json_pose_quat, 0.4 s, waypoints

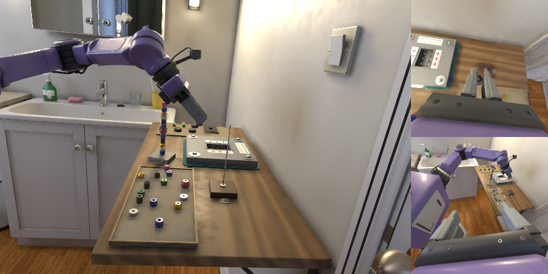R 365 -85 1277, -6 86 -50, 95 21 25, 94. L 604 478 1055, 64 23 -74, 34 -94 0, 16. Camera 820 -151 1216, -29 91 -31, 94 33 9
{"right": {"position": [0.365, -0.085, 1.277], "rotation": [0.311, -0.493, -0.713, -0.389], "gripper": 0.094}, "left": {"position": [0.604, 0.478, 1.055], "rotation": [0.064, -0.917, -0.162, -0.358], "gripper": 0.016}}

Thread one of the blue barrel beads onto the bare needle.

{"right": {"position": [0.366, -0.085, 1.278]}, "left": {"position": [0.651, 0.456, 1.083], "rotation": [0.059, -0.918, -0.153, -0.360], "gripper": 0.010}}
